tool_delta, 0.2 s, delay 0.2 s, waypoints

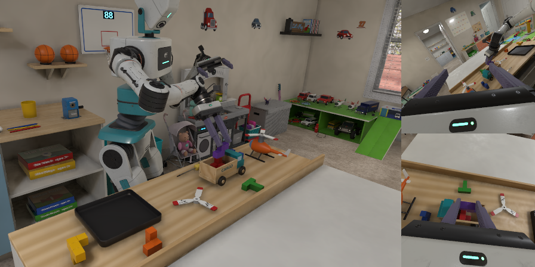R 113 417 1072, 48 76 -43, -68 0 -74, 46. L 104 201 1518, 32 11 -94, -91 33 -27, 128. Base. Camera 574, 2 34 94, 100 -6 0

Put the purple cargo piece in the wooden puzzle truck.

R494503504500500500490 L500500500 B500500500
